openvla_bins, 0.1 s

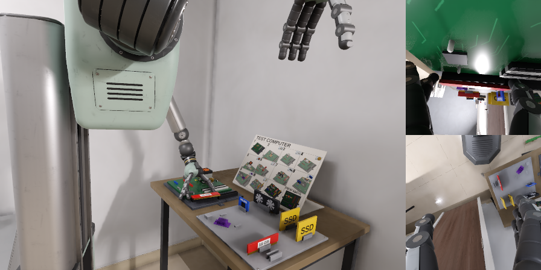R 207 -163 447, -5 98 17, -20 -18 96, 126, tips 0 -75 145, 23 74 147, 0 74 147, -23 74 147. L -9 264 1096, 32 83 -45, 85 -4 52, 118, tips 0 70 146, 23 -94 137, 0 -66 148, -23 -94 136. Base. Camera 482, 5 -98 -18

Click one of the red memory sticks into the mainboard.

128 128 128 128 128 128 255 128 128 128 128 128 128 128 128 128 128 128 128 128 128 128 128 128 128 241 128 126 129 128 129 129 128 131 129 128 129 129 128 128 128
